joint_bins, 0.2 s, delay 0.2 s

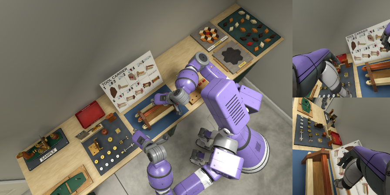R joints 134 24 -74 112 71 -101 62, 483 -9 278, 7 -18 -98, 95 30 1, 41, tips 15 19 124, 24 75 125, 6 75 125, -10 40 66. L joints 112 61 -41 115 81 -90 41, 500 220 323, 11 -18 -98, -97 18 -14, 60, tips 15 4 124, 15 -98 125, 6 -43 74, -10 -40 66. Torso joints 388. Base. Camera 337 340 1349, 21 -30 -93, -91 -40 -8

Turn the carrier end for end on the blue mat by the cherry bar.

142 123 105 121 138 128 174 108 128 128 128 128 128 128 128 128 128 128 128 128 128 128 128 128 128 128 128 158 128 128 128 128 128 128 128 128 128 128 128 128 128 128 128 128
